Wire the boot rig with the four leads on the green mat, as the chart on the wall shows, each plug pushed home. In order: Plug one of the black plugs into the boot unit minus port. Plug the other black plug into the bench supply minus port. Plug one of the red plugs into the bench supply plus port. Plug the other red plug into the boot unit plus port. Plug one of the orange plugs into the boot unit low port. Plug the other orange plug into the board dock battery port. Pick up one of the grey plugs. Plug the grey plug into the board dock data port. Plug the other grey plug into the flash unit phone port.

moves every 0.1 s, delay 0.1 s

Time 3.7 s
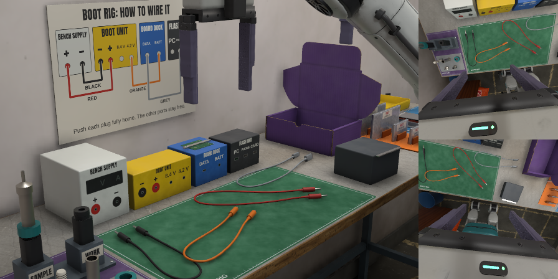C517 R581534533500600500569500573128e653483548 L505551478500600500569500573128e538500412

hold
B505500494
B518500481
L499501502 B533499467
R498502504 L498502504 B540498460
B535499463
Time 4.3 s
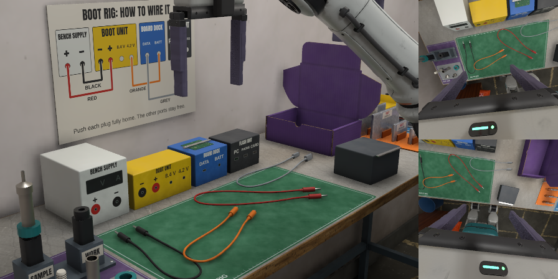C517 R579534544500600501573500568128e652483552 L500551494500600500573500568128e531500423

B521500477
hold
R501498496 L501499496
hold
hold
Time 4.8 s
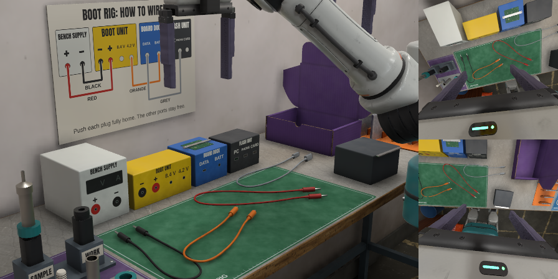C517 R578534552500600500577500564128e651483559 L496551508500600500577500564128e521500439

hold
hold
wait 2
L499500499
L497498496500499501500
L495497493501498501500
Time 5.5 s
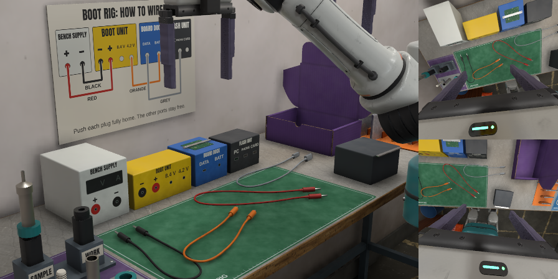C517 R578534553500600500577500564128e651483559 L496551508500600500577500564128e521500439

L493496490501497501500e503499491
L491496487501496502500e504498489
L489495485501496502500e505499487
L488495481502495502500e504500485
L487494478502495502500e505501482
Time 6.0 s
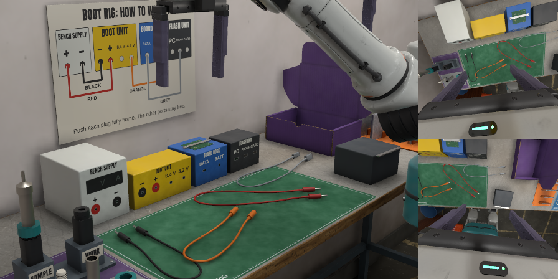C517 R578534553500600500577500564128e651483559 L492549502497600502573501568128e522500433

L486494476502494502500e506501481
L486495474502493502500e506502479
L486497471502493502500e507504477
L486499469503493502500e507506476
L486500468503493501500e507508475
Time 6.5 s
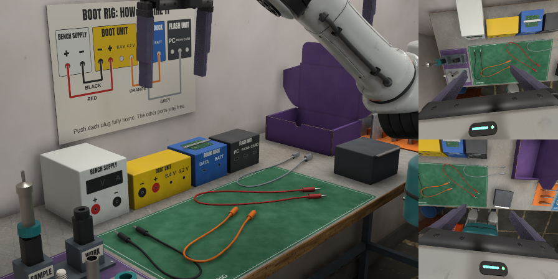C517 R578534553500600500577500564128e651483559 L484546488493600506564500576128e525502422

L487502467503493500500e507510475
L488505468504493500500e507512475
L490508469504493500500e507515475
L491511470504494499500e505517477
L492514472505495498500e504520478
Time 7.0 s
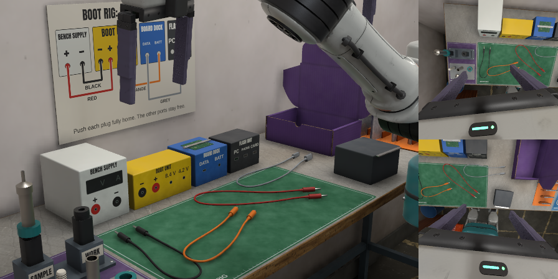C517 R578534553500600500577500564128e651483559 L478548470491599513554494584128e529508408

L493517475505496498500e503522479
L496520479505497497500e502523482
L497523484504497497500
L498525490504498497500
L499525496505500496500e496526491
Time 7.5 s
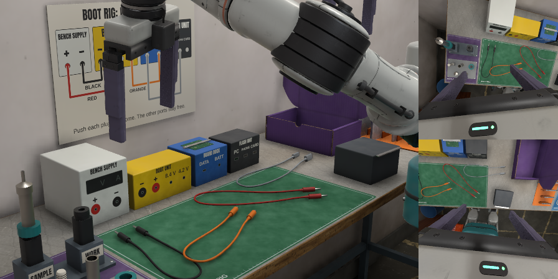C517 R578534553500600500577500564128e651483559 L474558458494597523547482586128e531521396

L500525500505502496500e494527494
L501525506504503497500e492529497
L502525511503504498500e491527500
L503523516503506498500e489525504
L504520521503507498500e488523507
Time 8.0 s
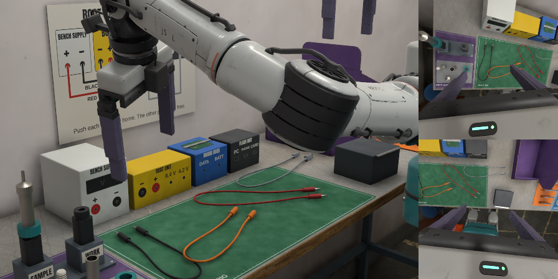C517 R578534553500600500577500564128e651483559 L474572459501595532549472583128e527536393

L504517524503507499500e487521509
L505515525502507499500e487517511
L506513526501508499500e487512513
L507513526499508499500e486509514
L508511525499507499500e487507516
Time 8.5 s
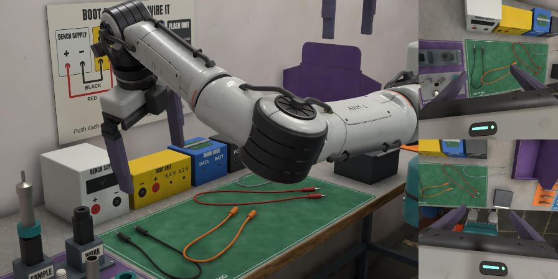C517 R578534553500600500577500564128e651483559 L477582472508593535559467574128e521546399

L509509523498507499500e488506516
L508507520497506500500e487504517
Re500499501 L507506518496505500500e490497516
L507505515495505500500e491494516
Re500501500 L507502515494505501500e491490516
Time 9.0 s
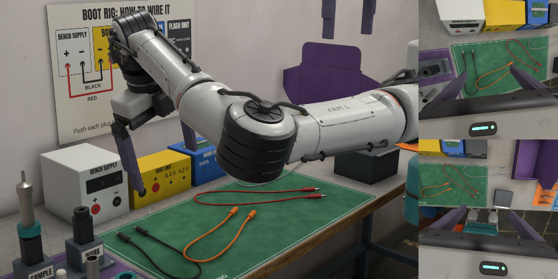C517 R578534553500600500577500564128e651483559 L481587484513595530567469568128e514549407

L505501512493504502500e492490516
L503500508494504503500e494489514
L502499505494503503500e495488512
L500497504494502503500e497488509
L499497502495502503500e497489509
